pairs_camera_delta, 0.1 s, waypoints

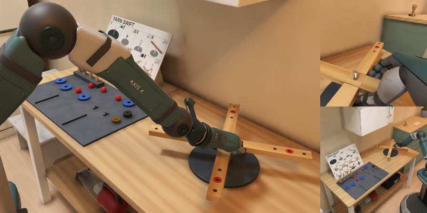R 189 122 937, 18 40 90, 96 14 -25, 43, tips 15 18 124, 23 75 125, 6 75 125. Base. Camera 655, 1 -87 -49

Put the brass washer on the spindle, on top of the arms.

position x=+0 y=+1 z=-1 rotation rx=-0.2 ry=-0.1 rz=+0.7 grip=+3 thumb thumb_x=+1 thumb_y=-1 thumb_z=+0 index index_x=+0 index_y=+1 index_z=+0 middle middle_x=+0 middle_y=+3 middle_z=+0 | base forward=+0 left=+0 turn_left=+0.0
